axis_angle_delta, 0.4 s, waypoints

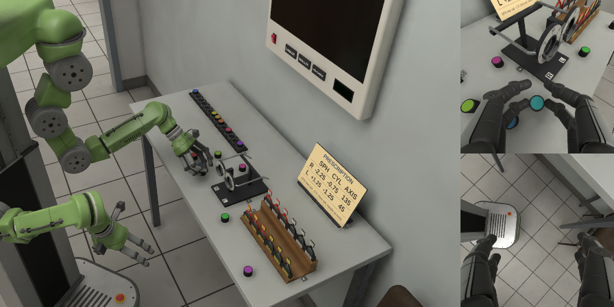R 384 -41 105, 4 31 -95, 99 12 9, 126, tips 18 -74 147, 18 74 147, -18 74 147, -18 -74 147. L 398 413 59, 71 1 -71, 1 -100 0, 19, tips 18 18 146, 18 -17 147, -18 -20 147, -18 20 147. Base. Camera 945 -613 1100, -31 70 -64, 91 42 3

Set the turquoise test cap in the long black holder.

right position: 0.0 0.0 0.0
left position: -4.1 5.5 3.0; rotation: 0.00 0.00 1.00 14.7; gripper: 2.0; thumb: 0.0 0.0 0.0; index: 0.0 -0.1 0.0; middle: 0.0 0.4 -0.1; ring: 0.0 -0.5 -0.1
base: 0.0 0.0 0.0
